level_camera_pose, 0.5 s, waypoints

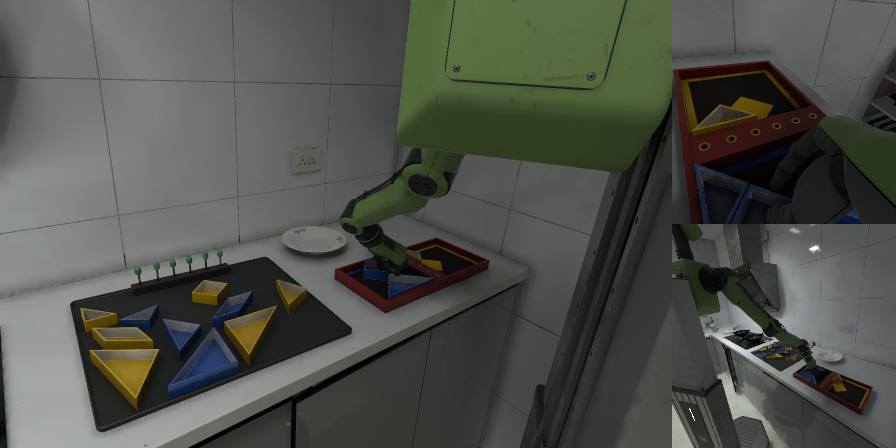R 170 519 1016, -2 91 42, 99 7 -12, 13, tips 15 33 124, 23 61 125, 7 61 125, -10 40 65. Base. Camera 550, 2 36 93, 100 -6 0
R543630504498591542599507488013t500500500i500500500m500500500r500500500 B500500500

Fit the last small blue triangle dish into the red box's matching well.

R541619505503591541600499495013i500499500m500499500
